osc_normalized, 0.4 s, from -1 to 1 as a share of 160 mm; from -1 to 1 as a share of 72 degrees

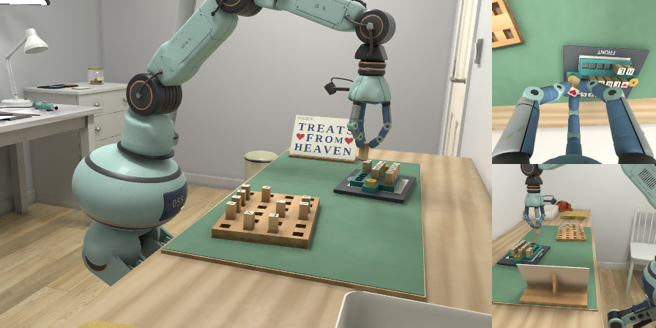R 561 -91 137, -1 0 -100, 56 83 0, 16, tips 0 -15 146, 14 8 146, -15 8 147. Base. Camera 652 -1195 345, -31 92 -24, 94 33 3

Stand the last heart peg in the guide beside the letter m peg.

[0.137, 0.158, -0.082, -0.001, -0.001, 0.321, 0.98, 0.000, 0.000, 0.000, 0.000, 0.000, 0.000, 0.000, 0.000, 0.000, 0.000, 0.000, 0.000]
